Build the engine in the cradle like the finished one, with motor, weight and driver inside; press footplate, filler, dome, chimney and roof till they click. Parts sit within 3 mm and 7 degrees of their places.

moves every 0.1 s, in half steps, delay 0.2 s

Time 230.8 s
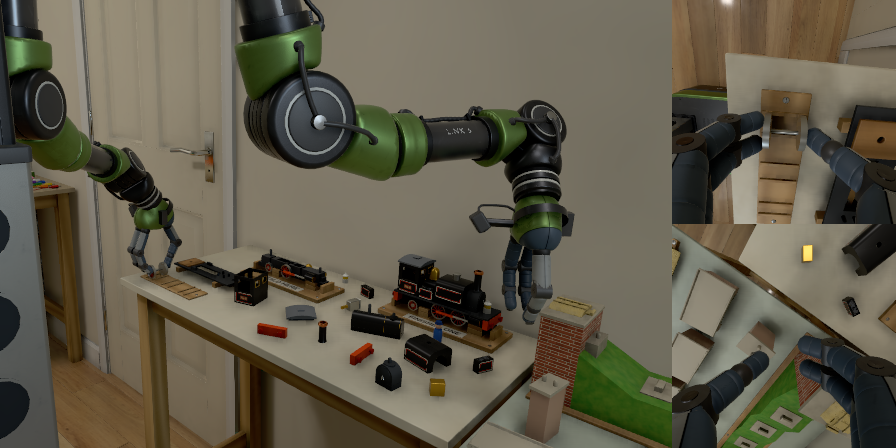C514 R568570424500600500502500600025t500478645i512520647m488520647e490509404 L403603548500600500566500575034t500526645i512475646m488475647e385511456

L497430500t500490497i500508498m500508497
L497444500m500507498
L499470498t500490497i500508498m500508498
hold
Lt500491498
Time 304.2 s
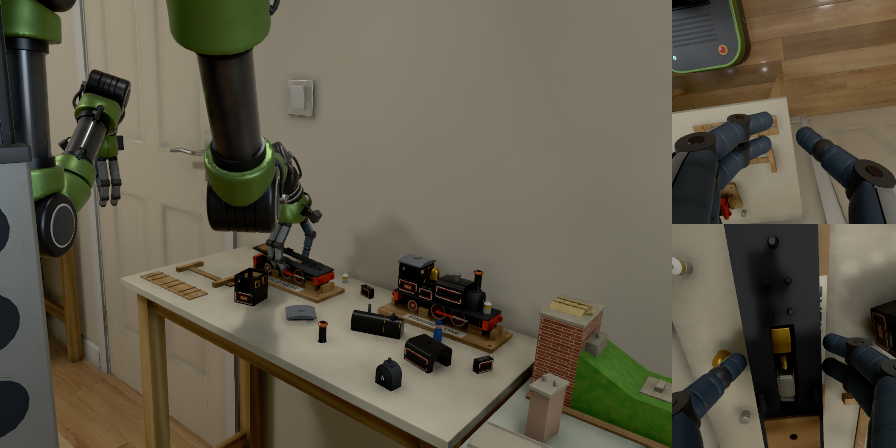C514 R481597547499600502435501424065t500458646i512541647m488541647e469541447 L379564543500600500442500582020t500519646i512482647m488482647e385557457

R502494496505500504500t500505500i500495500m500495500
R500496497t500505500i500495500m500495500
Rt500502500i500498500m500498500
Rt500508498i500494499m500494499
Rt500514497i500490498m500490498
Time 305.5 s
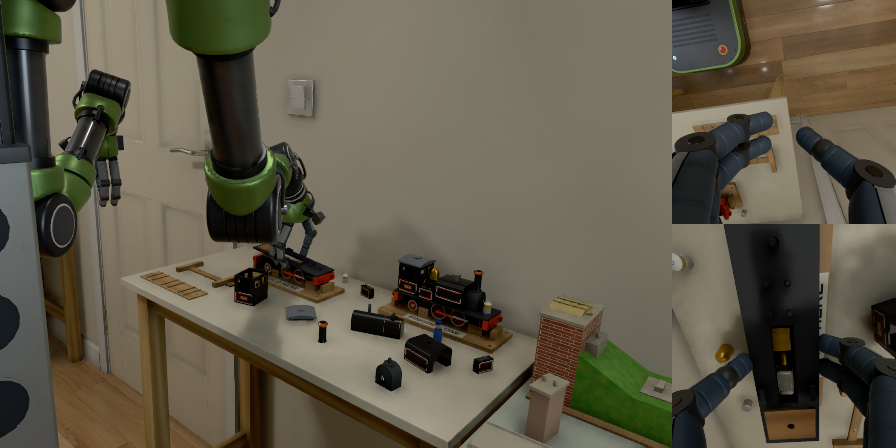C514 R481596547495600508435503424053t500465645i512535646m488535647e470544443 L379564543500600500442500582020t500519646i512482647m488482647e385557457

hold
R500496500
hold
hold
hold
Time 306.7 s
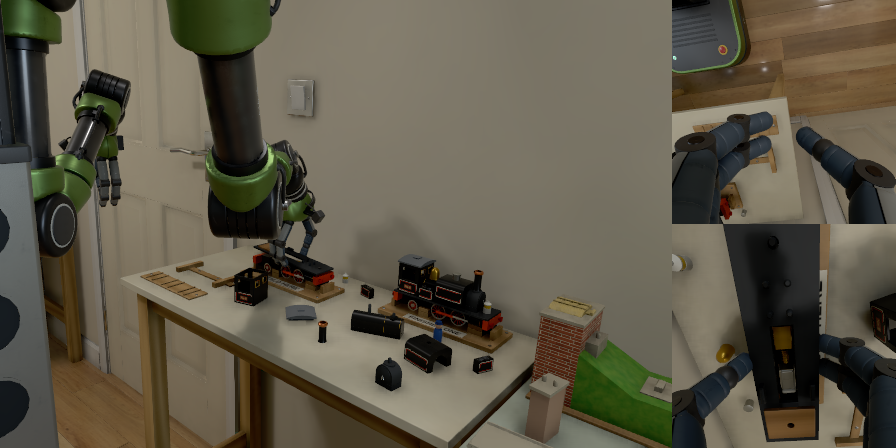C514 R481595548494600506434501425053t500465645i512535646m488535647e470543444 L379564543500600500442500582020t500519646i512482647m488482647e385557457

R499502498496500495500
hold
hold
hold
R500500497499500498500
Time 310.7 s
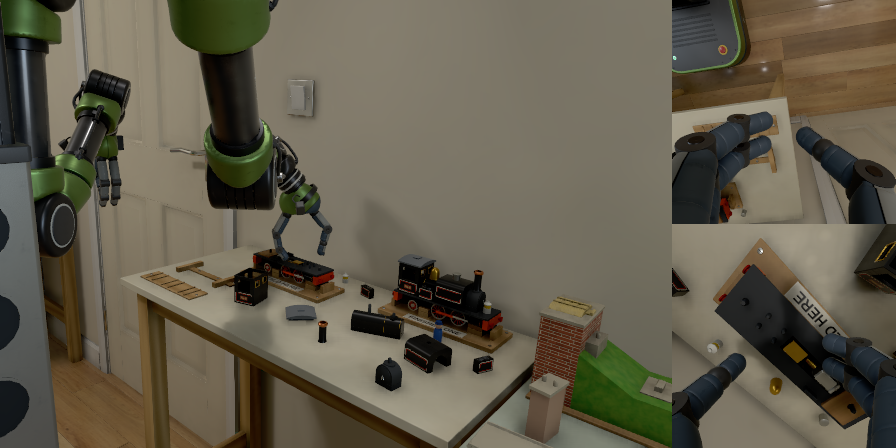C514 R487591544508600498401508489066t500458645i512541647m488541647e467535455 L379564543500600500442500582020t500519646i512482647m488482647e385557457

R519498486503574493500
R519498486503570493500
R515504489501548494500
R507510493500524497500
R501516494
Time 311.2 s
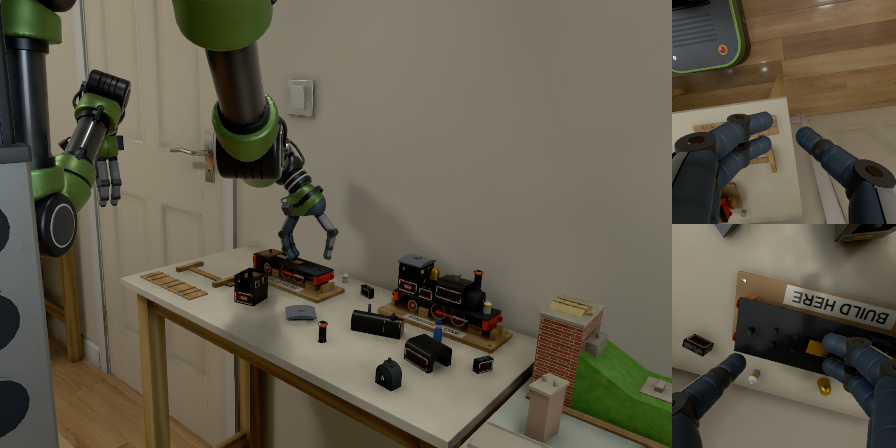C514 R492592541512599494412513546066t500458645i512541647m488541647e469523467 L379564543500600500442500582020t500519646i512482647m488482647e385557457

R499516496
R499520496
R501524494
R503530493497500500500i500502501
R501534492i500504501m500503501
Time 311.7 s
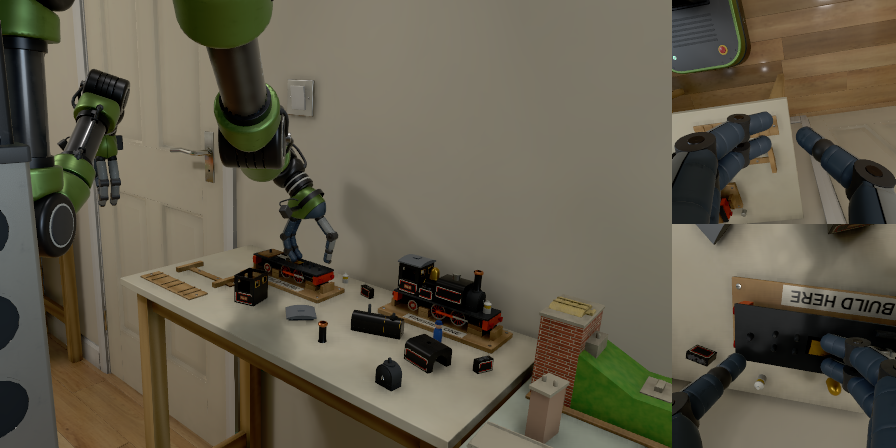C514 R491593541511599495414512549064t500458645i512539646m488539646e469521469 L379564542500600500442500582020t500519646i512482647m488482647e385557457

R503540490i500505502m500505502
R505544489i500507502
R506544488i500509503m500508503
R508544487i500511504m500510504
R508544487i500512504m500512504
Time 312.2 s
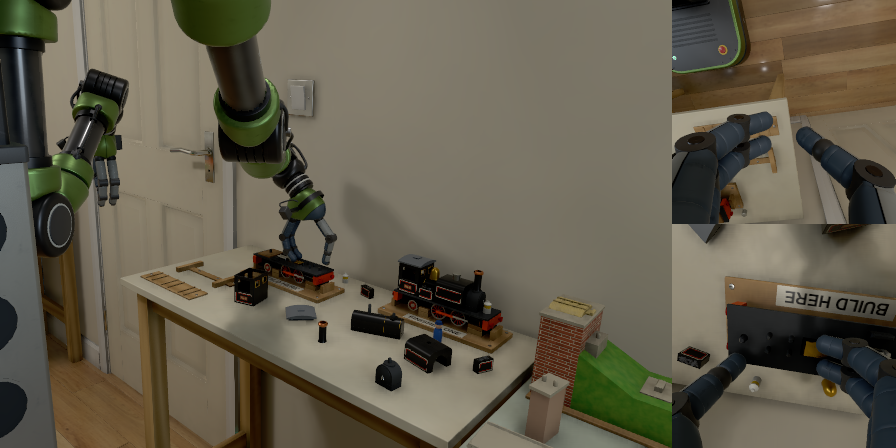C514 R490594542508600496413509548060t500458645i512535644m488535644e470519470 L379564542500600500442500582020t500519646i512482647m488482647e385557457

Ri500514504m500513504
Ri500515505m500515505
Ri500517505m500516505
Ri500518505m500518505
Ri500520504m500519504
R506538488i500521503m500520503
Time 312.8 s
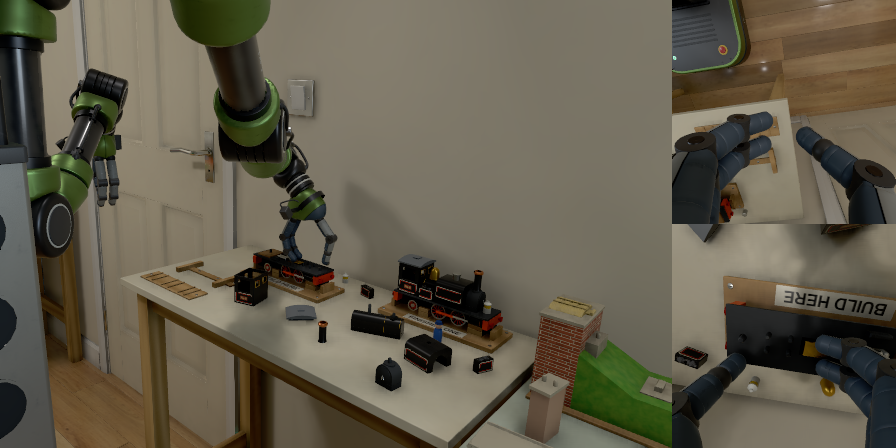C514 R491594542508600496413508548060t500458645i512535645m488535645e470519470 L379564542500600500442500582020t500519646i512482647m488482647e385557457

R506530488i500521503m500521503
R506520491i500522502m500521502
R504512492i500522502m500521502
R501500492m500513500
R503488488t500504500i500505501m500505498
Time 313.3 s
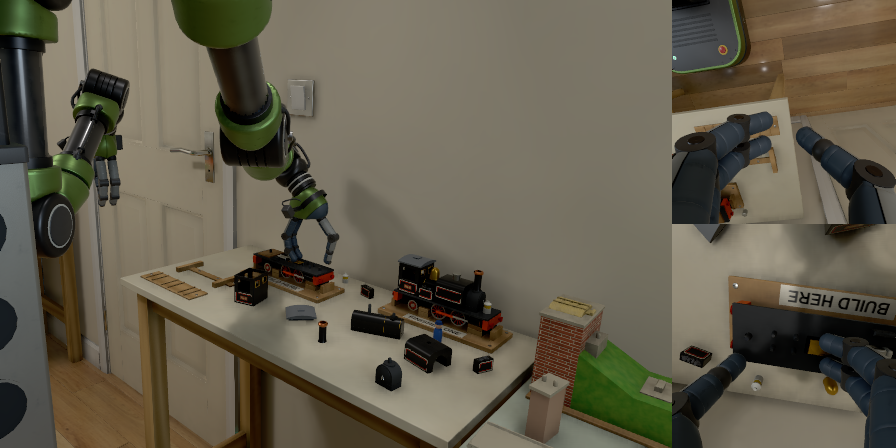C514 R492593542508600496413509548070t500458645i512541647m488550649e470521469 L379564542500600500442500582020t500519646i512482647m488482647e385557457

R516480474499502491500t500505500i500496499m500496498
R534470458503504493500i500496498m500493499
R559474435508506494500t500505500i500494498m500491499
R578482419512508496500t500508500i500490499m500489499
R590488410514508495500t500511501m500489500
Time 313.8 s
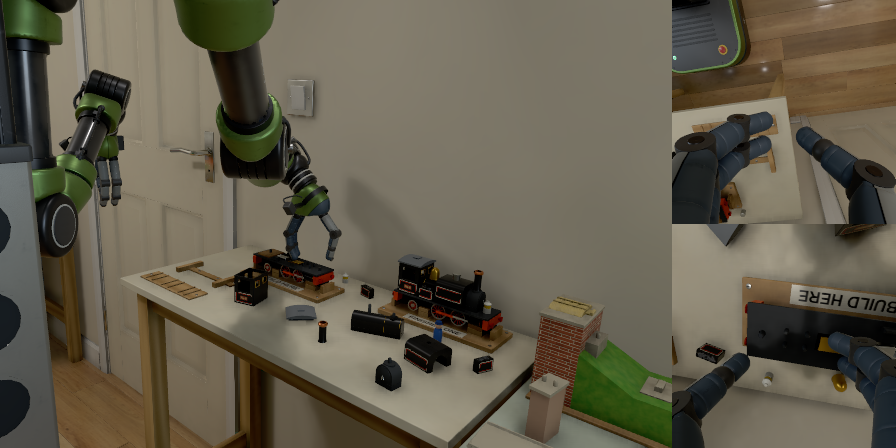C514 R494590539511599494414513549070t500462645i512545648m488553647e471526464 L379564543500600499442501582020t500519646i512482647m488482647e385557458

R594490408514508495500t500512500i500488500m500488500
R590494406512510496500t500510500i500488500m500488500
R586496404509512496500t500506500i500488500m500488500
R585498402508516497500t500504500i500488500m500488500
R582500399506518498500i500495500m500488500
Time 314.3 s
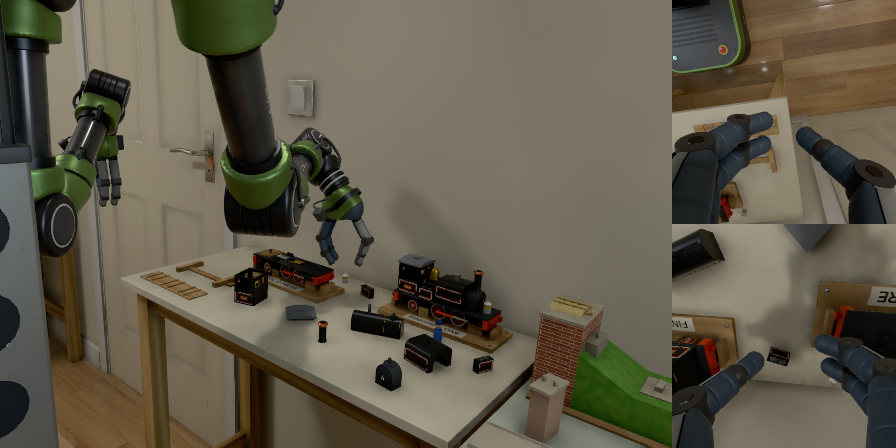C514 R515587518514599504418509557039t500477645i512530647m488536647e478545440 L379564543500600500442500582020t500519646i512482647m488482647e385557457

R581502397504520499500t500501500i500495500m500489500
R578506397503520500500t500503499i500498499m500499499
R578508397501522502500t500507498i500494499m500498499
R577510398502526503500t500501500i500499500m500499500
R575510396502528503500t500505498i500496499m500493499
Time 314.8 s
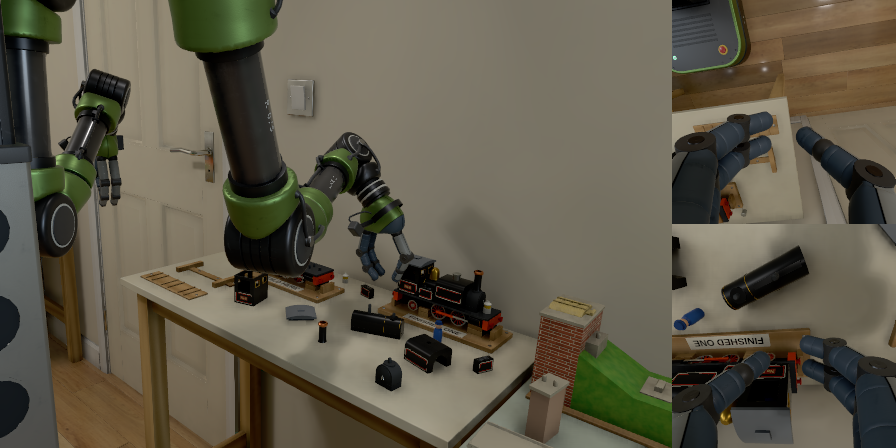C514 R531587499515599506426507567025t500480645i512522647m488522646e481551427 L379564543500600500442500582020t500519646i512482647m488482647e385557457

R574514395502528503500t500496501i500501501m500497501
R574516395501528502500
R574520397501526502500
R576526401502526503500
R574530405502524503500
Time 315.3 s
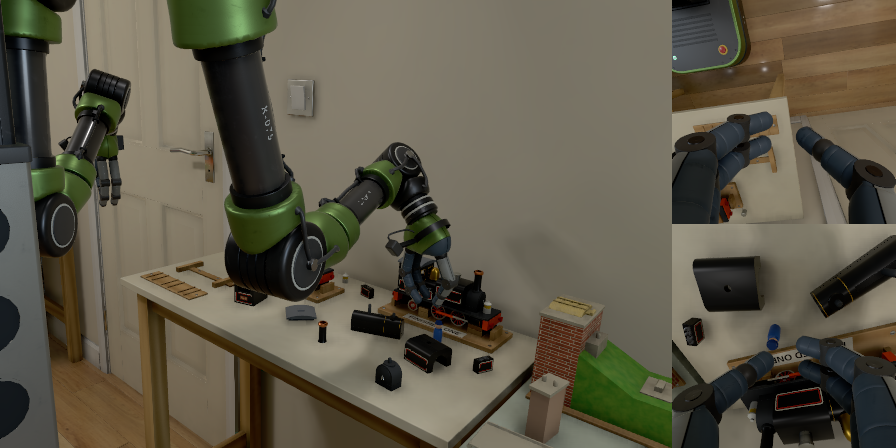C514 R550591474513599505442504582022t500481645i512520647m488520647e484554415 L379564543500600500442500582020t500519646i512482647m488482647e385557457

R570534415504520502500
R557534429506514501500
R536526454
R515512477502504499500
hold
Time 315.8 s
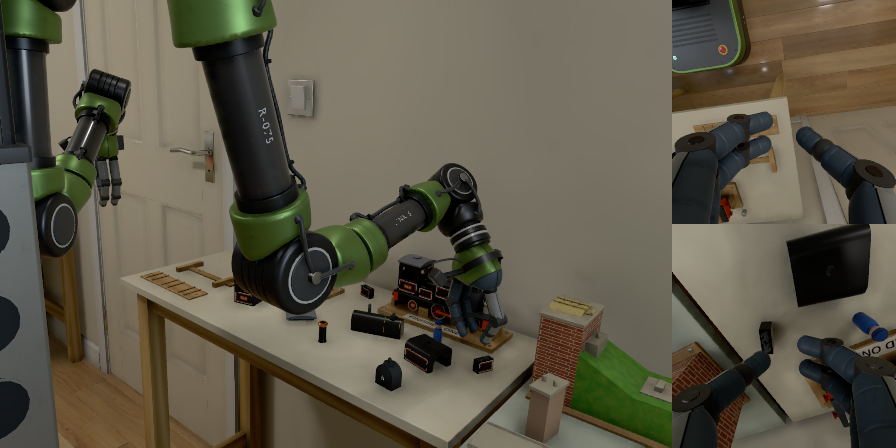C514 R564597456512599506455500589023t500480645i512520647m488520647e487554411 L379564543500600500442500582020t500519646i512482647m488482647e385557457

hold
hold
hold
hold
R497500500
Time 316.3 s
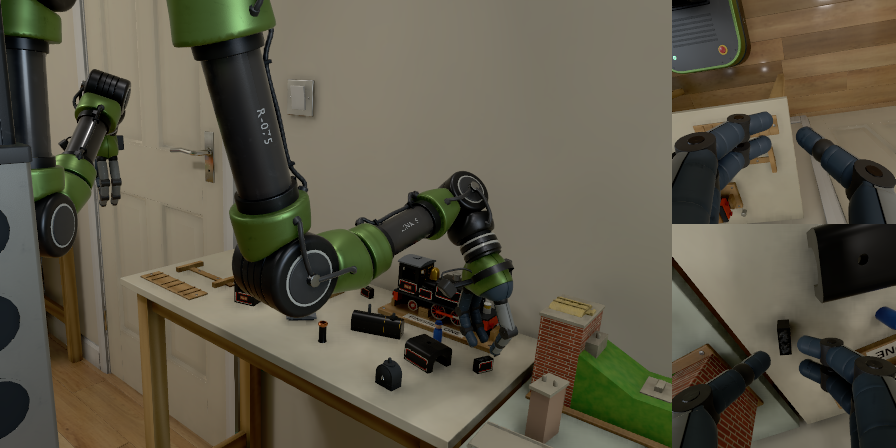C514 R566599454512599506456500590023t500480645i512520647m488520647e487554410 L379564543500600500442500582020t500519646i512482647m488482647e385557457

hold
R498500501
hold
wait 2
R499518498
R498536497500502500500
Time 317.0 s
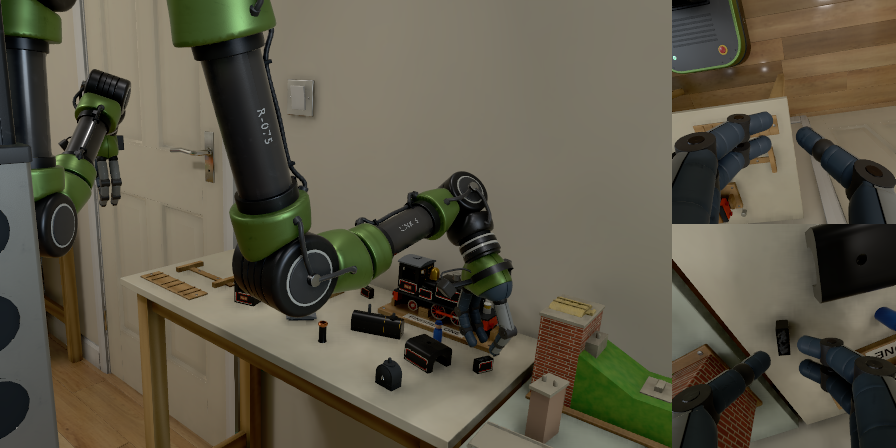C514 R566599454512599506456500590023t500480645i512520647m488520647e487554410 L379564543500600500442500582020t500519646i512482647m488482647e385557457

R498544497
R499538498t500504500i500495500m500495500
R499524498i500494500
R499512498t500504500m500494500
R499504498499500498500t500504501i500494500m500494500
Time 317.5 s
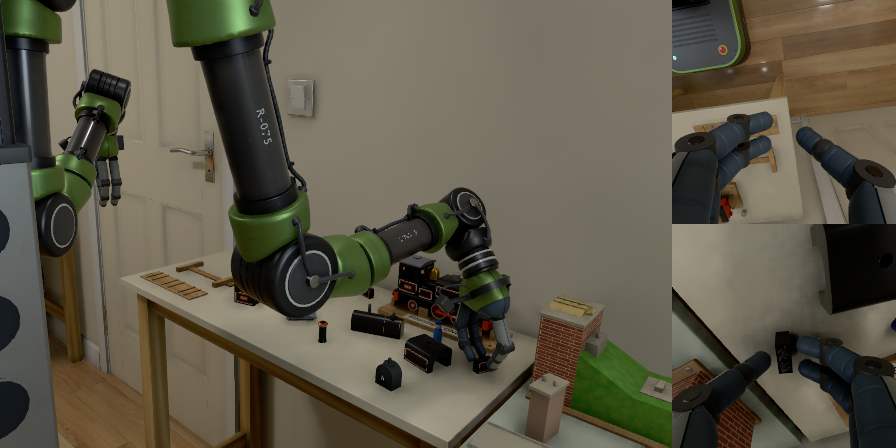C514 R566606454512599506457500590018t500482645i512517647m488517647e487554409 L379564543500600500442500582020t500519646i512482647m488482647e385557457

R499500498t500504500m500495500
Rt500501500i500499500m500499500
Rt500504498i500497498m500497498
Rt500507497i500494497m500494497
R500496500t500508496i500493497m500493497
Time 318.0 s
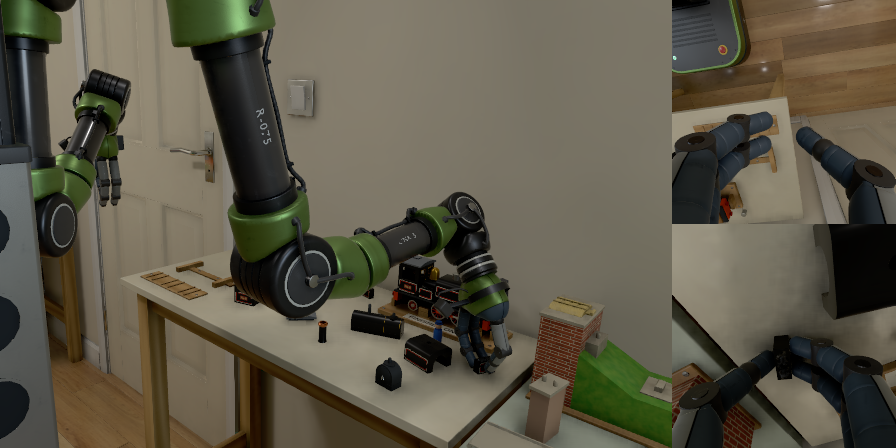C514 R566607454513599506457500590011t500485646i512513647m488513647e486554409 L379564543500600500442500582020t500519646i512482647m488482647e385557457

R499486498
R499470498t500507497
R499446498
R499430498
R500442500
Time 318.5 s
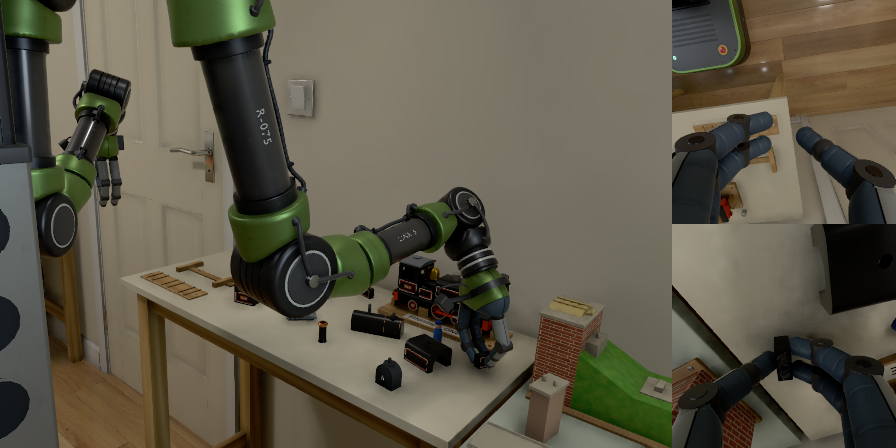C514 R566603454513599506457500590008t500486644i512512646m488512646e486554410 L379564543500600500442500582020t500519646i512482647m488482647e385557457

hold
hold
hold
hold
R473484524498482501500
R446470551495464504500
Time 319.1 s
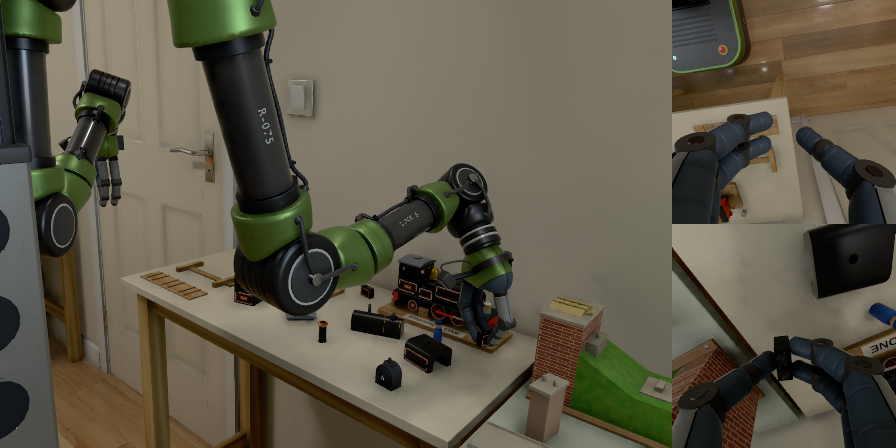C514 R566596454513599506457500590008t500486644i512512646m488512646e487554410 L379564543500600500442500582020t500519646i512482647m488482647e385557457

R423464575494448505500
R413470585494444505500
R408476588495444504500
R407480590496444505500
R407482590496444505500
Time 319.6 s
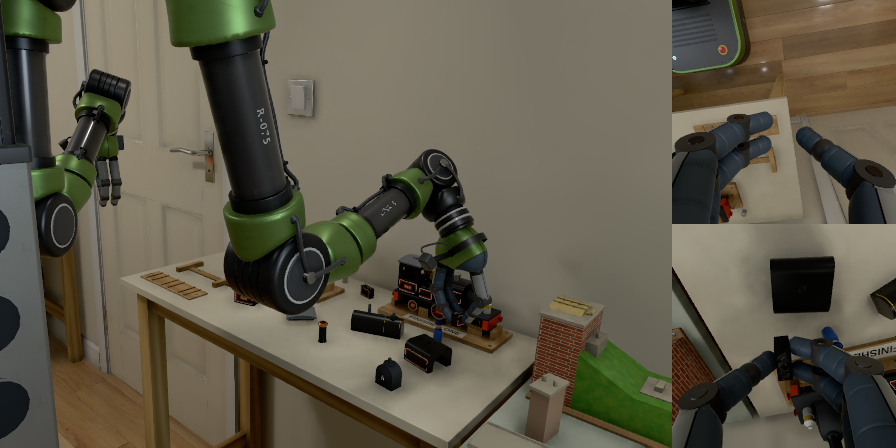C514 R555591465509599505435502576008t500486644i512512646m488512646e484555412 L379564543500600500442500582020t500519646i512482647m488482647e385557457

R408484591496444505500
R408488591497444507500
R408490591499446506500
R408492591499446506500
R408494591499446506500
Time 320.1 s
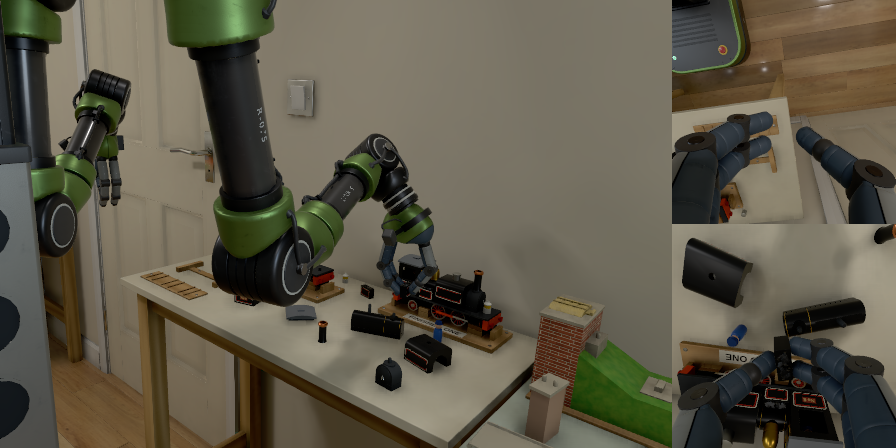C514 R532587488503600504408501538008t500486644i512512646m488512646e479554417 L379564543500600500442500582020t500519646i512482647m488482647e385557457

R407496590500446507500
R408498588502446506500
R410498590502446506500
R408498591502446506500
R408500591504446505500
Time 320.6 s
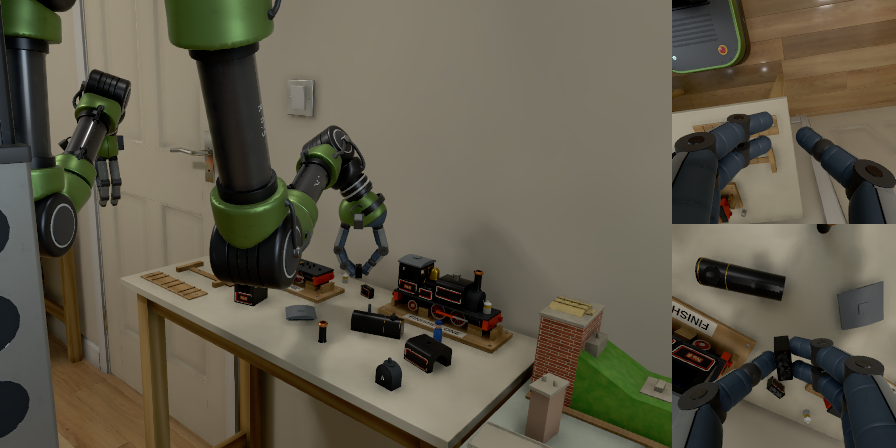C514 R512586508498600503400498498008t500486644i512512646m488512646e476552426 L379564543500600500442500582020t500519646i512482647m488482647e385557457

R407502590505446506500
R407504590505446506500
R408504591505446506500
R410508590505446506500
R410510587506446505500
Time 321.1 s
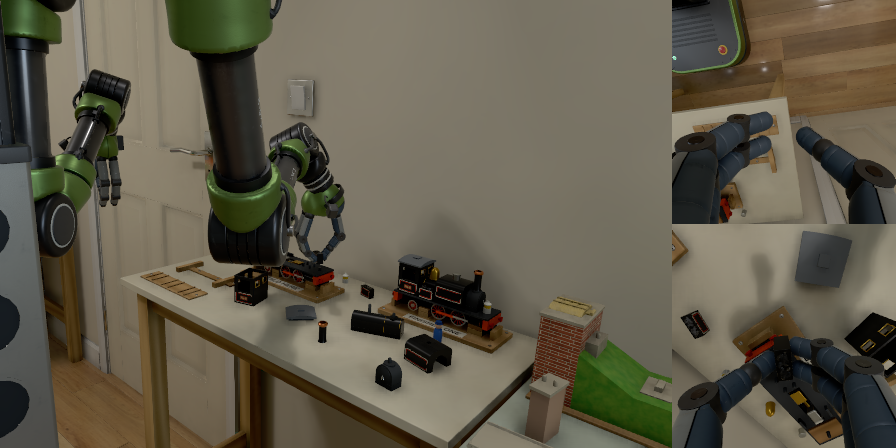C514 R491587529493600502410494457008t500486644i512512646m488512646e472547437 L379564543500600500442500582020t500519646i512482647m488482647e385557457

R419512579506450505500
R430512568506458505500
R457508543505472504500
R480504520
hold
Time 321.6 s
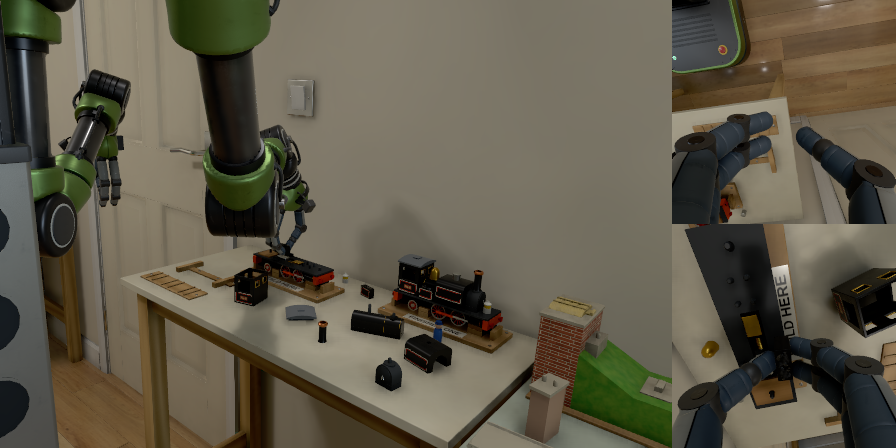C514 R474589545489599501430493429008t500486644i512512646m488512646e469542446 L379564543500600500442500582020t500519646i512482647m488482647e385557457

R502500496501500502500
hold
hold
hold
Rt500506498i500493497m500493497
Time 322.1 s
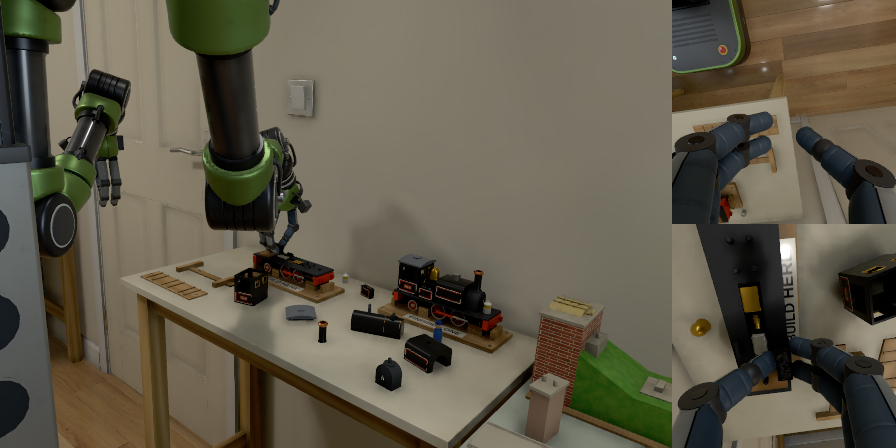C514 R472590548487599502435493425008t500486644i512512646m488512646e468541447 L379564543500600500442500582020t500519646i512482647m488482647e385557457

hold
hold
hold
R502504496
R501510494
R501516494
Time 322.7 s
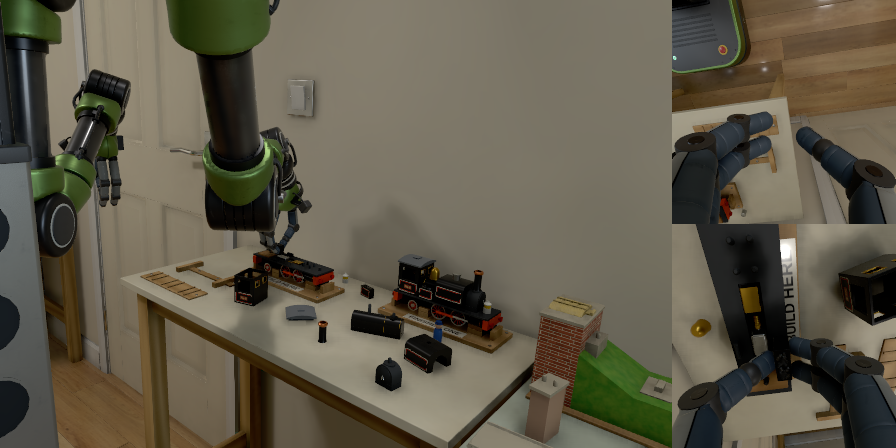C514 R472590548487599502435493425008t500486645i512512646m488512646e468541447 L379564543500600500442500582020t500519646i512482647m488482647e385557457

R500518497
hold
R500508497
hold
hold
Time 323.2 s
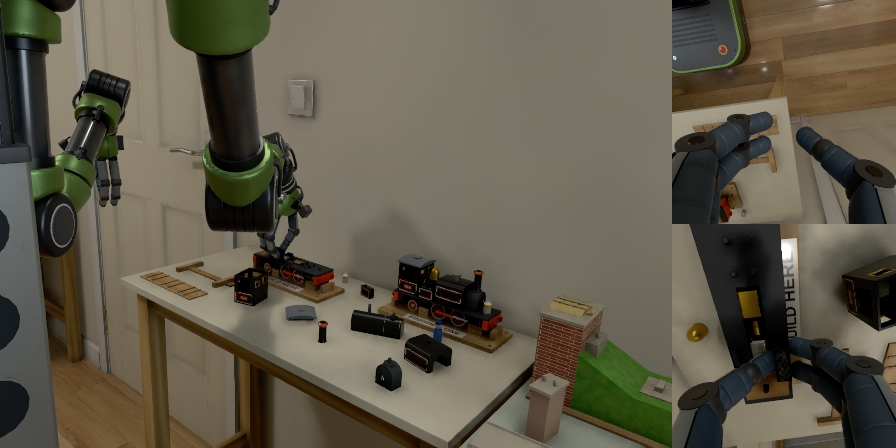C514 R472593548487599502435493425008t500486645i512512646m488511645e468541447 L379564543500600500442500582020t500519646i512482647m488482647e385557457

hold
R499500498498500497500
R499496498497500492500
R496496498493500487500
R496498498494498485500
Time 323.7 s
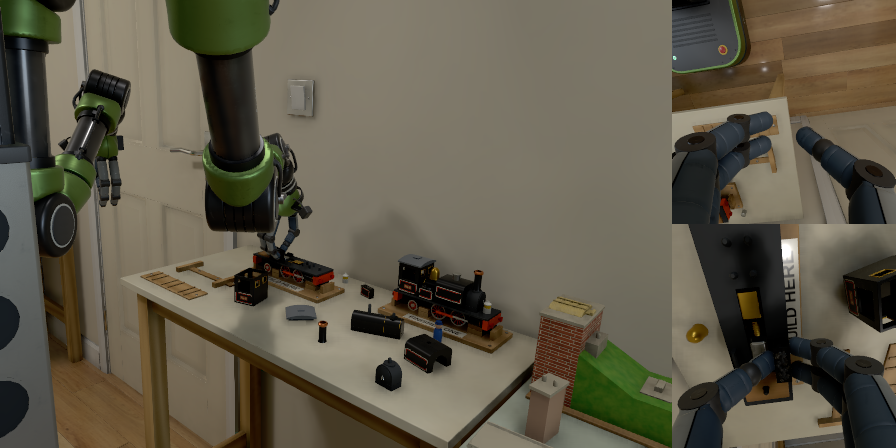C514 R472593548488599502435493425008t500486645i512512646m488511645e468541447 L379564543500600500442500582020t500519646i512482647m488482647e385557457

R496500498495498486500
R496502498497498490500
R498504497
R499506496
Rm500495499
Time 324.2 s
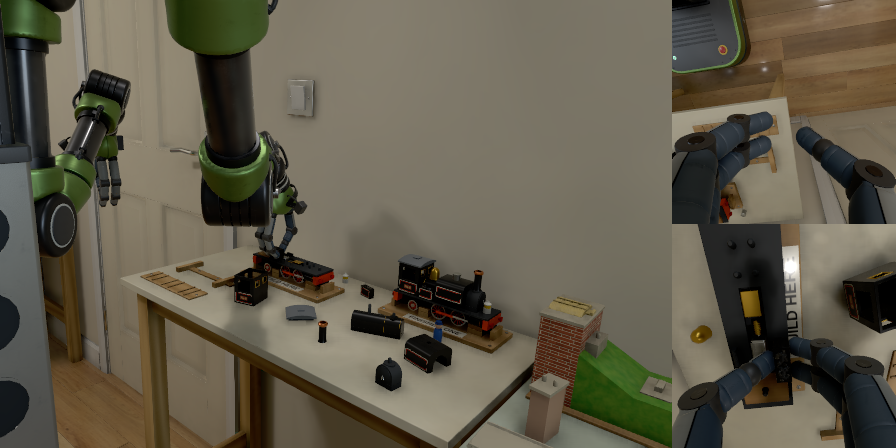C514 R472593548497600498435497424008t500486645i512512646m488511645e466540449 L379564543500600500442500582020t500519646i512482647m488482647e385557457

hold
hold
hold
R500498497499500498500
R499494498496500495500
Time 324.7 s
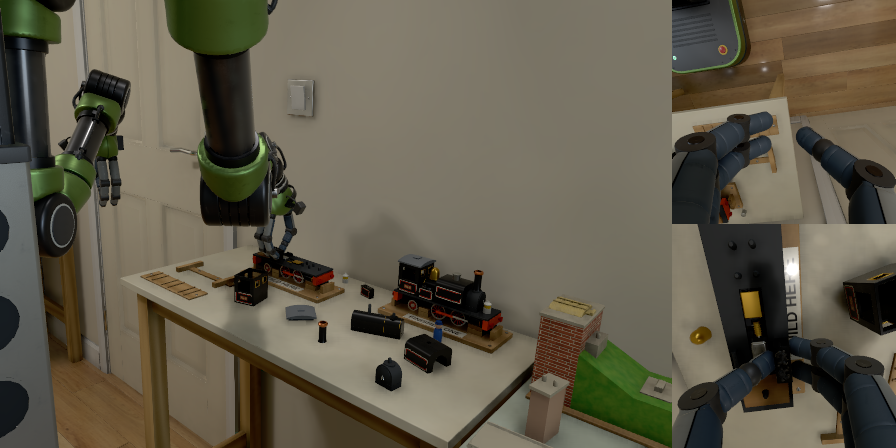C514 R471593548498600498435497424008t500486645i512512646m488512646e466540449 L379564543500600500442500582020t500519646i512482647m488482647e385557457

R498494501490502490500
R495496504484502485500
R497496502485502486500
hold
Rm500493497
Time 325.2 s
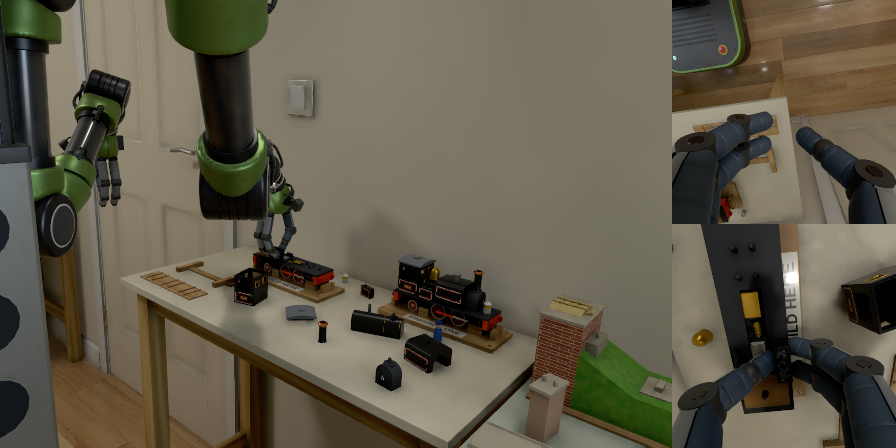C514 R471593548504600492434496425009t500486645i512512646m488512646e464536454 L379564543500600500442500582020t500519646i512482647m488482647e385557457

R500498497
hold
hold
hold
R499500498501498502500
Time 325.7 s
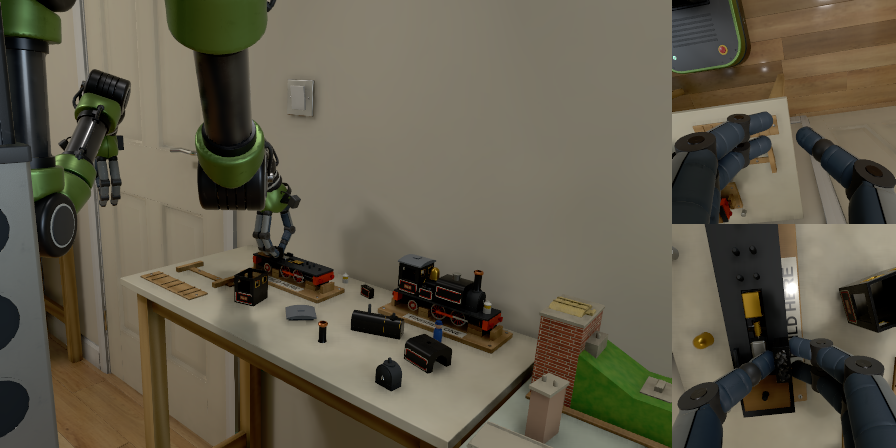C514 R471592548506599489434496425008t500486645i512512646m488512646e464535455 L379564543500600500442500582020t500519646i512482647m488482647e385557457

hold
R500502497503500500500
R500502497504500502500
R501502494
R501502494502500503500
R502502496502500503500
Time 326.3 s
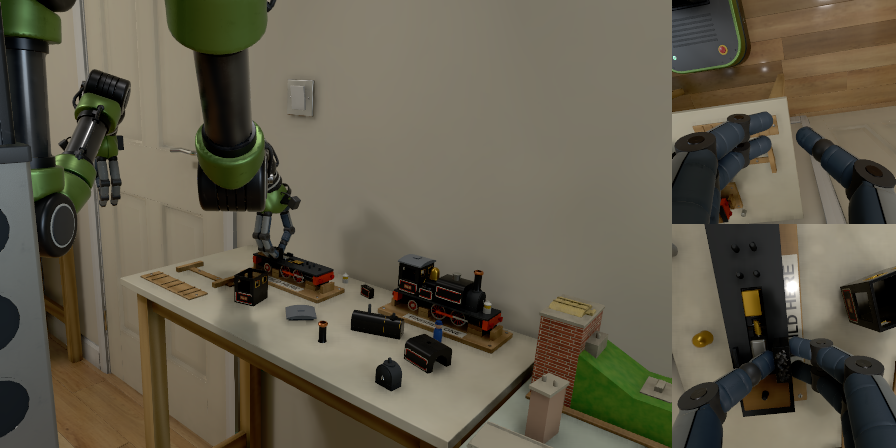C514 R471593549506599490434496425008t500486645i512512646m488512646e464536454 L379564543500600500442500582020t500519646i512482647m488482647e385557457

R500502497
R500502497
R500502497501500502500
hold
hold
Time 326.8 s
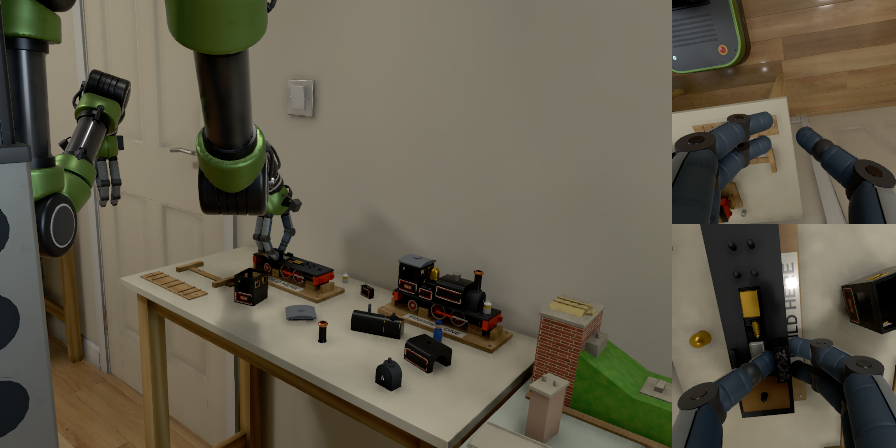C514 R471594548504600492434496425008t500486645i512512646m488512646e464536453 L379564543500600500442500582020t500519646i512482647m488482647e385557457

hold
R500502497t500505499i500495499m500495499
Rt500501500i500498500m500498500
R500500497t500499500i500501500m500501500
R500498497t500497500i500502499m500502499
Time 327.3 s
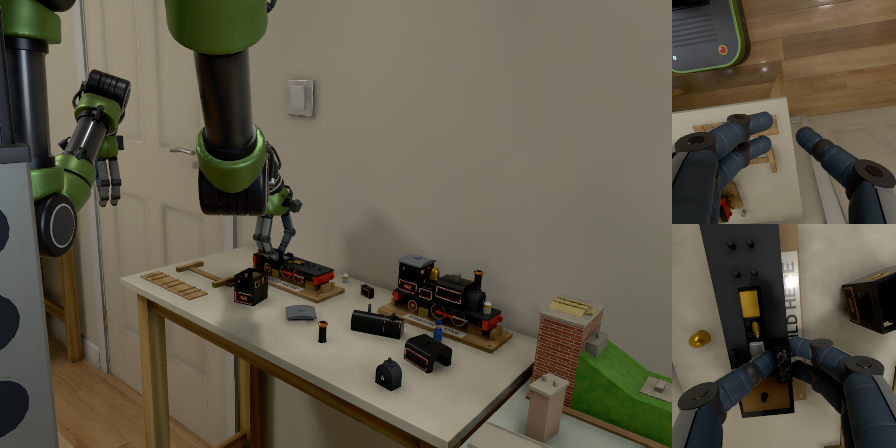C514 R471594548503600492434496425009t500486645i512512646m488512646e464537453 L379564543500600500442500582020t500519646i512482647m488482647e385557457

R500494497t500496500i500503499m500503499
R503474498500504500500t500496500
R505456496502510499500t500495500i500503500m500503500
R515452494503530498500t500490501i500510501m500510501
R525460490504550495500t500495501i500506501m500506501
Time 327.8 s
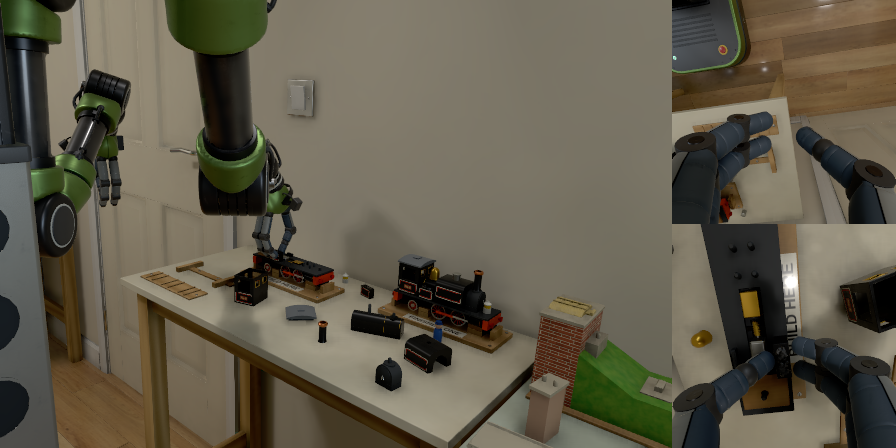C514 R471592548503600492433496425015t500483644i512515646m488515646e464537453 L379564543500600500442500582020t500519646i512482647m488482647e385557457

R534472485504566495500t500489501i500513500m500513500
R538482485505570494500t500497500i500504500m500505500
R540490484505572494500t500489500i500511500m500511500
R541494485505572494500t500497500i500503500m500503500
R541496485505572496500t500489500i500511500m500511500
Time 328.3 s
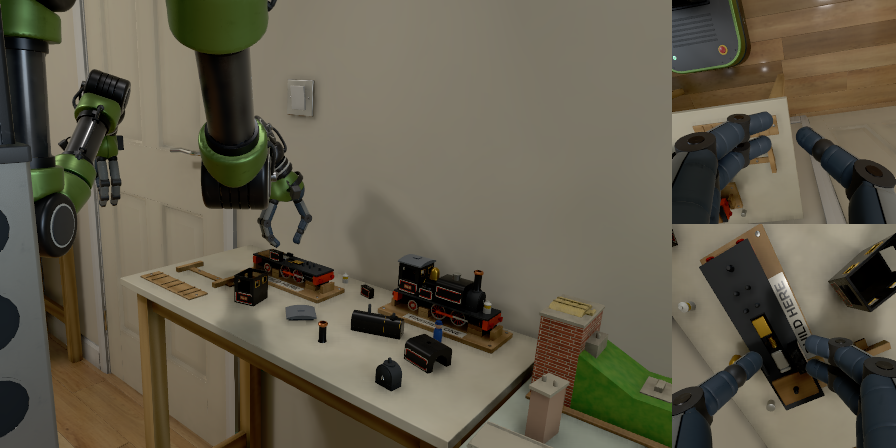C514 R478585546504600494407501463038t500472645i512527647m488527647e465534456 L379564543500600500442500582020t500519646i512482647m488482647e385557457

R543502484505572496500t500497500i500504500m500504500
R543504484505572496500t500489500i500511500m500511500
R542510482504570495500t500484500i500516500m500516500
R541516485506570495500t500479500i500521500m500521500
R538522485505566496500
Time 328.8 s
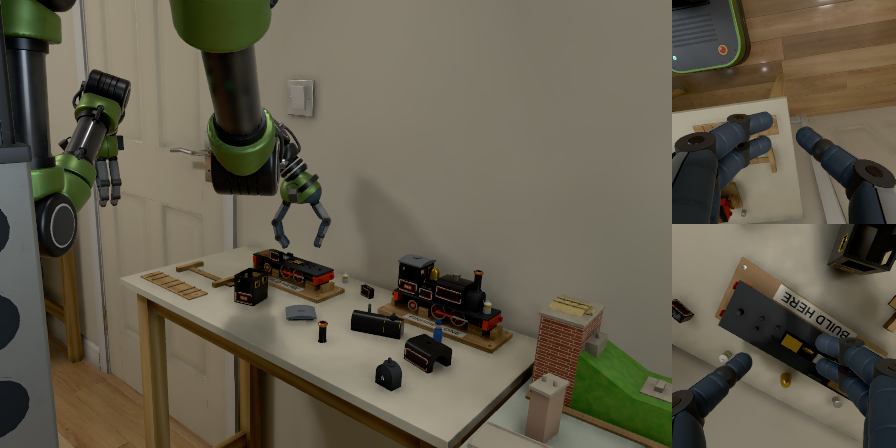C514 R488586543504600496402504518065t500458646i512540647m488540647e469529462 L379564543500600500442500582020t500519646i512482647m488482647e385557457

R526516488503548498500
R513508491502524499500t500497500
R502500496
hold
hold
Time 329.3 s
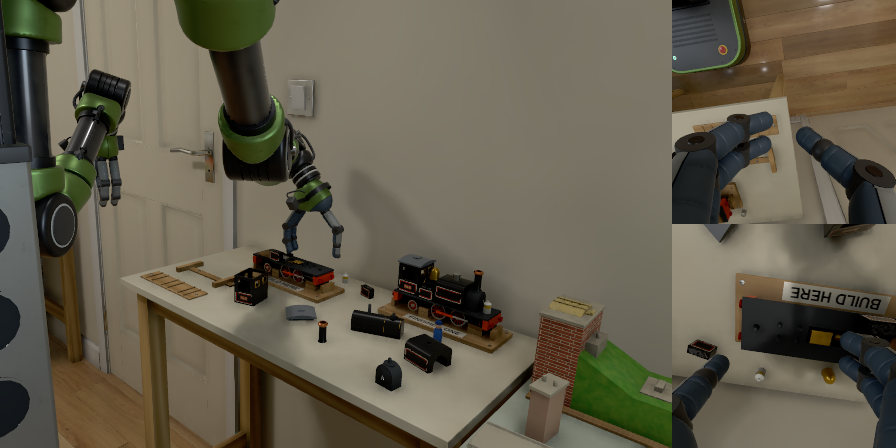C514 R493589541505600497412505548096t500443646i512556647m488556647e471525465 L379564543500600500442500582020t500519646i512482647m488482647e385557457

hold
hold
R500508497
R500518497
R500524497
R499522498
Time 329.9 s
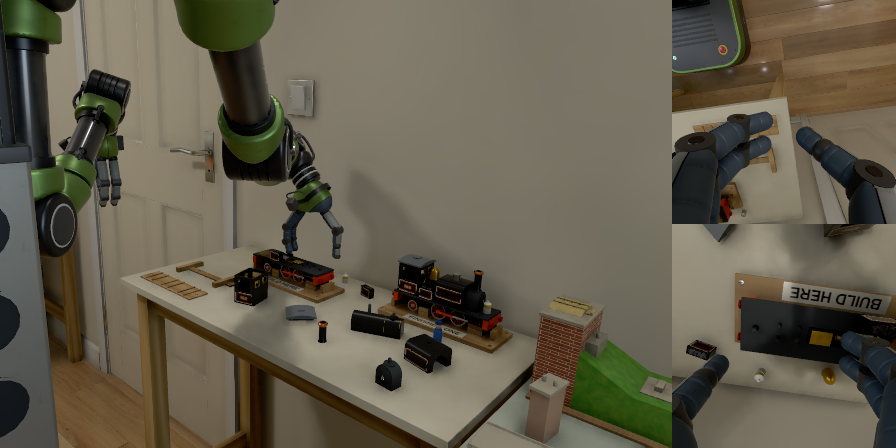C514 R493590541505600497412505547096t500443646i512556647m488556647e471525465 L379564543500600500442500582020t500519646i512482647m488482647e385557457

R499520498
R499518496
R499516496
R501518494
R501522494
